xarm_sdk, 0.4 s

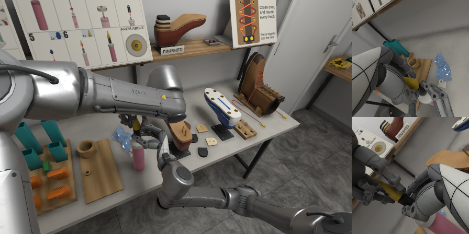R 625 8 219, 76 65 -3, 65 -76 0, 20, tips 15 30 134, 24 67 135, 6 67 135, -11 66 131. L 629 11 259, 0 0 -100, -71 -71 0, 24, tips 15 -30 134, 25 -70 136, 7 -70 136, -11 -44 71. Base. Camera 176 118 713, 64 -37 -67, -44 -89 7
right.set_servo_cartesian([625.2, 7.5, 218.6, -174.9, -88.0, 35.1])
right.set_gripper_position(166)
right.move_thumb(15.2, 30.2, 134.4)
right.move_index(23.7, 66.9, 135.3)
right.move_middle(5.8, 66.5, 135.1)
right.move_ring(-11.0, 66.1, 131.0)
left.set_servo_cartesian([629.2, 10.7, 258.8, 179.8, 0.1, -45.0])
left.set_gripper_position(198)
left.move_thumb(15.1, -29.8, 134.4)
left.move_index(25.2, -70.1, 135.7)
left.move_middle(7.2, -70.0, 135.9)
left.move_ring(-10.6, -43.7, 71.1)
base.move(0.0, 0.0, 0.0)

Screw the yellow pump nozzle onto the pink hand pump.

right.set_servo_cartesian([625.3, 7.4, 218.1, -171.7, -88.0, 32.0])
right.set_gripper_position(43)
right.move_thumb(20.2, 59.2, 124.3)
right.move_index(23.1, 52.2, 130.4)
right.move_middle(5.5, 54.7, 130.1)
right.move_ring(-11.4, 62.1, 130.0)
left.set_servo_cartesian([628.5, 10.5, 259.3, 179.9, 0.2, -46.0])
left.set_gripper_position(51)
left.move_thumb(16.1, -43.8, 130.9)
left.move_index(24.4, -61.6, 134.2)
left.move_middle(6.3, -61.7, 133.5)
left.move_ring(-10.6, -43.7, 69.2)
base.move(0.0, 0.1, 0.0)
